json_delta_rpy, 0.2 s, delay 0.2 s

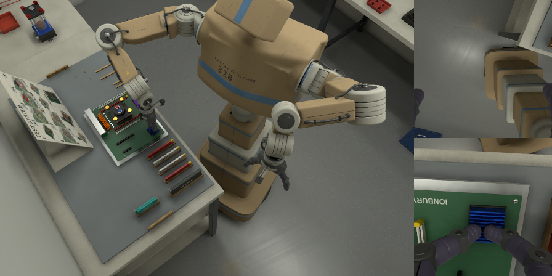R 309 -306 61, 1 0 -100, 34 94 0, 2, tips 0 -10 144, 0 8 144. L 369 256 360, 0 0 -100, 0 -100 0, 126, tips 0 75 146, 0 -74 147. Base. Camera 811 318 1388, -39 -26 -88, -54 84 0

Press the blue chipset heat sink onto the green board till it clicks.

{"right": {"grip": 0.22, "thumb": {"thumb_x": 0.0, "thumb_y": -2.3, "thumb_z": 0.6}, "index": {"index_x": 0.0, "index_y": 0.9, "index_z": 0.1}}}
